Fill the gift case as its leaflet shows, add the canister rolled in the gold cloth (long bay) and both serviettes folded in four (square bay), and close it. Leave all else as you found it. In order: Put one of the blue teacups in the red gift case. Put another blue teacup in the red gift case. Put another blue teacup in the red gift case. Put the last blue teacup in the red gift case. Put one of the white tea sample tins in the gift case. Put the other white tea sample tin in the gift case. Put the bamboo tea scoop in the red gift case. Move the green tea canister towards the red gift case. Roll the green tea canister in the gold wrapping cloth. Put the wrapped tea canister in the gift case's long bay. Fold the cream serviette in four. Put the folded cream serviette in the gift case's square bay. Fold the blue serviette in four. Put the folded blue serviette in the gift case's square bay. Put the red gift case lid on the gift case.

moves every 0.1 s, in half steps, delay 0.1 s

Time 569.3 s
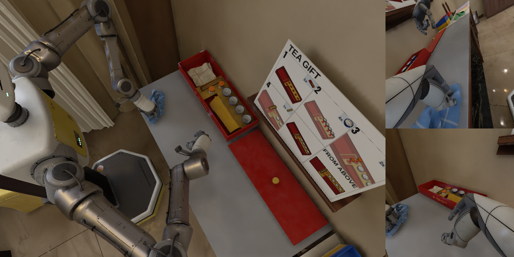C566 R484750345456582537565500576021t514524634i516577635m507547580r489544572e471673228 L426783390500600500411500546000t517460635i518444635m507453581r489457571e383679469

Lt501489497i501507498m500500499
Lt502483493i503516494m500500496r500500497
Lt502477490i504523490
Lt503476490i504523490m500500496r500500497
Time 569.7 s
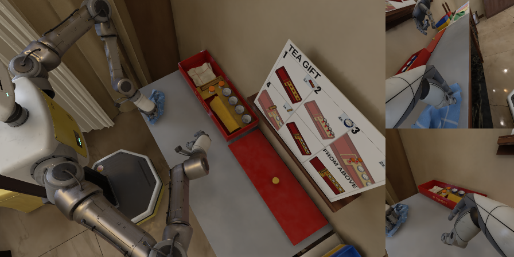C566 R484750345456582537565500576021t514524634i516577635m507547580r489544572e471673228 L426783390500600500411500546000t517458635i518443636m507453579r489456570e383679469

Lt503476491m500500497r500500497
Lt503476491m500500497r500500497
Lt503476491m500500497r500500497
Lt503476491m500500497r500499497
